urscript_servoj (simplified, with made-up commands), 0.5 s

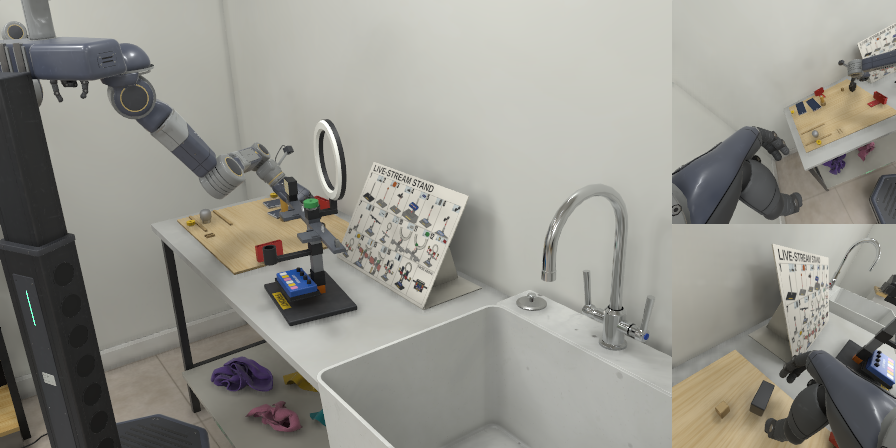R joints 37 40 -67 61 -4 -88 132, 555 -370 104, 33 -9 -94, -25 -97 0, 60, tips 15 10 125, 23 85 126, 6 84 125, -10 40 66, -21 39 60. L joints 76 67 -30 110 95 -115 4, 348 329 493, -8 -16 -98, -91 42 0, 55, tips 15 -12 125, 24 -82 126, 6 -82 126, -10 -40 66, -21 -39 59. Torso joints 741. Base. Camera -1112 -1471 828, 80 48 -36, 49 -87 -8
right: servoj([0.6543, 0.6940, -1.1692, 1.0615, -0.0780, -1.5314, 2.3081])
right: rq_move(97)
right: set_thumb([0.015, 0.010, 0.125])
right: set_index([0.023, 0.085, 0.126])
right: set_middle([0.006, 0.084, 0.125])
right: set_ring([-0.010, 0.040, 0.066])
right: set_little([-0.021, 0.039, 0.060])
left: servoj([1.3333, 1.1707, -0.5265, 1.9218, 1.6616, -2.0113, 0.0696])
left: rq_move(109)
left: set_thumb([0.015, -0.012, 0.125])
left: set_index([0.024, -0.082, 0.126])
left: set_middle([0.006, -0.082, 0.126])
left: set_ring([-0.010, -0.040, 0.066])
left: set_little([-0.021, -0.039, 0.059])
set_torso([0.741])
set_base([0.000, 0.000, 0.0000])

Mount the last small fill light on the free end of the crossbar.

right: servoj([0.6289, 0.7003, -1.1573, 1.0203, -0.0754, -1.5174, 2.3289])
right: rq_move(96)
right: set_thumb([0.015, 0.009, 0.125])
right: set_ring([-0.010, 0.040, 0.067])
left: servoj([1.3330, 1.1707, -0.5267, 1.9207, 1.6615, -2.0114, 0.0690])
left: rq_move(108)
left: set_middle([0.006, -0.081, 0.126])
set_base([0.000, 0.000, 0.0002])
